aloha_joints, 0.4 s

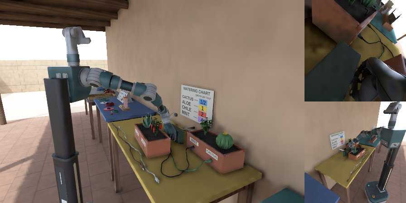R joints 56 62 -98 60 -110 71 -35, 409 -567 27, 9 5 -99, -68 -73 -10, 2, tips 17 34 106, 19 56 107, 7 45 63, -10 43 56, -22 41 51. Torso joints 891. Base. Camera -773 -872 626, 91 36 -23, 37 -93 -1
[0.984, 1.082, -1.714, 1.052, -1.926, 1.246, -0.618, 0.02, 0.017, 0.034, 0.106, 0.019, 0.056, 0.107, 0.007, 0.045, 0.063, -0.010, 0.043, 0.056, -0.022, 0.041, 0.051, 0.891, 0.000, 0.000, 0.000]

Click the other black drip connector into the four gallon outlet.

[0.981, 1.064, -1.714, 1.020, -1.930, 1.238, -0.622, 0.00, 0.019, 0.049, 0.098, 0.022, 0.041, 0.096, 0.007, 0.044, 0.063, -0.010, 0.042, 0.057, -0.021, 0.042, 0.052, 0.891, 0.000, 0.000, 0.000]
